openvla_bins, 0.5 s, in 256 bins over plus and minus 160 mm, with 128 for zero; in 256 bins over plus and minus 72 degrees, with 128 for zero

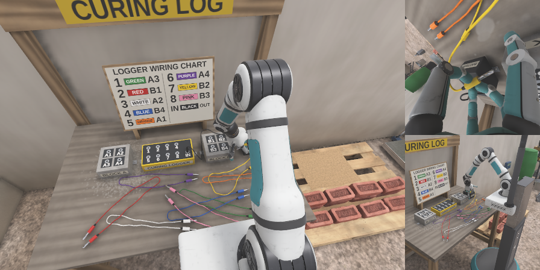R 217 56 986, 51 44 73, -25 -74 62, 11, tips 0 -14 132, 90 -30 145, 7 11 131, -8 12 132, -100 -32 140. Base. Camera 896, 0 -64 -76

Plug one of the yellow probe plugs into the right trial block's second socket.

117 136 143 126 124 130 0 128 128 128 128 128 128 128 128 128 128 128 128 128 128 128 128 128 128
